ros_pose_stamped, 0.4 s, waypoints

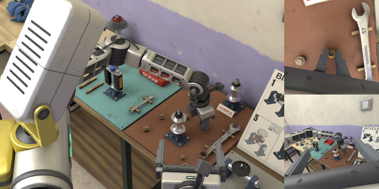R 373 -93 391, 25 97 -8, 97 -24 3, 110. L 554 308 28, 20 3 -98, 17 -99 0, 19. Base. Camera 188 -624 1035, 11 74 -66, 99 -16 -1
right_pose: {position: {x: 0.3726, y: -0.0925, z: 0.3911}, orientation: {x: -0.574, y: -0.460, z: -0.541, w: 0.408}}
right_gripper: {position: 0.1100}
left_pose: {position: {x: 0.5539, y: 0.3075, z: 0.0280}, orientation: {x: -0.991, y: -0.084, z: -0.104, w: 0.009}}
left_gripper: {position: 0.0187}
base: {forward: 0.0000, left: 0.0000, turn_left: 0.000}

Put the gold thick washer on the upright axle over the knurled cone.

right_pose: {position: {x: 0.3726, y: -0.0926, z: 0.3912}, orientation: {x: -0.574, y: -0.460, z: -0.541, w: 0.408}}
left_pose: {position: {x: 0.5332, y: 0.3020, z: 0.1015}, orientation: {x: -0.991, y: -0.082, z: -0.105, w: 0.008}}
left_gripper: {position: 0.0148}
